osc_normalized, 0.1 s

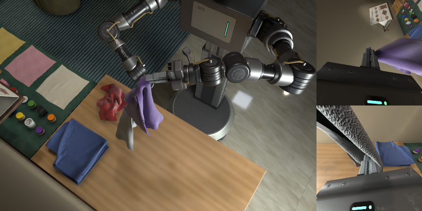R 661 -164 1090, 90 -5 -43, 4 -98 21, 3. L 658 11 1606, 53 -83 -19, -7 18 -98, 3. Base. Camera 1091 356 2482, -37 -27 -89, -54 84 -3

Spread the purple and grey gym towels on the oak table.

[-0.020, -0.025, 0.005, -0.026, -0.002, 0.045, 1.00, -0.021, 0.065, -0.028, 0.005, 0.022, -0.008, 1.00, 0.000, 0.000, 0.000]
